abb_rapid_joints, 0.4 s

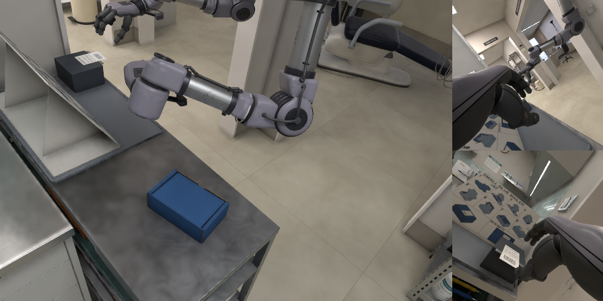R joints -5 18 108 66 -41 -49, 517 -215 144, 50 36 -79, 64 46 61, 58, tips 15 10 124, 24 83 125, 5 83 125, -11 40 66, -27 38 59. L joints 0 20 112 90 -85 -67, 393 135 171, 5 -57 -82, -7 82 -57, 43, tips 15 -18 125, 23 -76 125, 5 -76 125, -11 -40 66, -27 -38 59. Torso joints 657. Base. Camera 390 927 697, -23 -70 -68, -97 17 15
T_ROB_R: MoveAbsJ [-5.0,17.6,108.5,66.3,-40.9,-48.7], vmax, fine, tool0;
T_ROB_R: g_MoveTo 58.2;
T_ROB_R: Set_thumb [15.3,10.1,124.4];
T_ROB_R: Set_index [23.8,83.4,125.5];
T_ROB_R: Set_middle [5.0,83.3,125.4];
T_ROB_R: Set_ring [-11.3,40.4,65.6];
T_ROB_R: Set_little [-27.1,38.0,59.3];
T_ROB_L: MoveAbsJ [-0.2,20.4,111.5,90.4,-84.5,-66.9], vmax, fine, tool0;
T_ROB_L: g_MoveTo 43.4;
T_ROB_L: Set_thumb [14.9,-17.5,124.7];
T_ROB_L: Set_index [23.1,-76.0,125.1];
T_ROB_L: Set_middle [5.0,-75.8,125.4];
T_ROB_L: Set_ring [-11.3,-39.6,66.3];
T_ROB_L: Set_little [-27.1,-37.7,59.1];
Set_torso [657.5];
Set_base [0.0,0.0,0.0];

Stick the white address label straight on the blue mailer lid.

T_ROB_R: MoveAbsJ [-5.5,18.4,104.0,80.0,-35.9,-61.9], vmax, fine, tool0;
T_ROB_R: g_MoveTo 52.8;
T_ROB_R: Set_thumb [15.3,14.1,124.4];
T_ROB_R: Set_index [23.3,79.9,125.5];
T_ROB_R: Set_middle [5.0,79.3,125.4];
T_ROB_R: Set_ring [-11.4,40.4,64.8];
T_ROB_R: Set_little [-27.2,38.0,58.9];
T_ROB_L: MoveAbsJ [-0.3,20.4,111.6,90.4,-84.5,-66.9], vmax, fine, tool0;
T_ROB_L: g_MoveTo 43.2;
T_ROB_L: Set_thumb [14.8,-17.4,124.7];
T_ROB_L: Set_middle [5.0,-75.8,125.9];
T_ROB_L: Set_ring [-11.1,-39.6,66.2];
T_ROB_L: Set_little [-27.3,-37.6,58.6];
